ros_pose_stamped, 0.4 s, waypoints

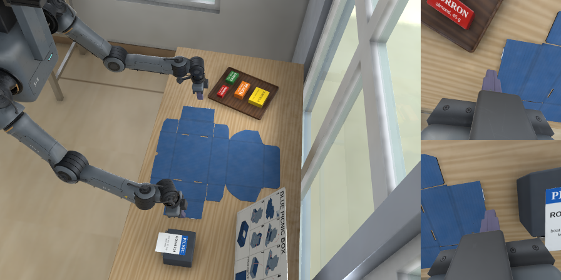R 678 -325 840, 25 2 -97, 6 -100 -1, 0. L 645 308 840, 10 1 -99, 6 -100 0, 0. Base. Camera 834 -971 2324, -5 57 -82, 99 16 4
right_pose: {position: {x: 0.6783, y: -0.3253, z: 0.8396}, orientation: {x: -0.992, y: -0.027, z: -0.126, w: 0.009}}
right_gripper: {position: 0.0000}
left_pose: {position: {x: 0.6454, y: 0.3084, z: 0.8401}, orientation: {x: -0.998, y: -0.030, z: -0.052, w: 0.003}}
left_gripper: {position: 0.0000}
base: {forward: 0.0000, left: 0.0000, turn_left: 0.000}

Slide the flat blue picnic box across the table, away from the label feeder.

right_pose: {position: {x: 0.6769, y: -0.3308, z: 0.8206}, orientation: {x: -0.991, y: -0.027, z: -0.133, w: 0.005}}
left_pose: {position: {x: 0.6436, y: 0.3058, z: 0.8192}, orientation: {x: -0.998, y: -0.026, z: -0.055, w: 0.002}}
left_gripper: {position: 0.0004}
base: {forward: 0.0001, left: -0.0001, turn_left: 0.000}
